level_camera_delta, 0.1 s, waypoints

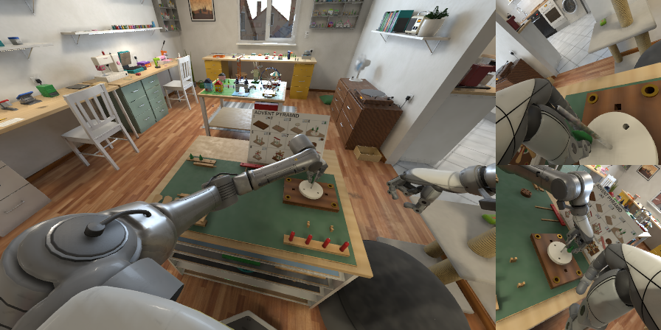R 451 406 295, 0 100 0, -42 0 91, 6, tips 17 35 123, 18 67 124, 7 47 80, -11 44 71. L 306 565 540, -1 100 2, -93 0 -37, 4, tips 16 -36 134, 18 -64 135, 7 -48 68, -11 -46 60. Base. Camera 648, 0 66 75, 100 0 0

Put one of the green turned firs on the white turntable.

R500500500500500500499t500501500i500499500m500500500r500500500 L499501501501494500496t501489496i501511496m500500500r500500500 B500500500
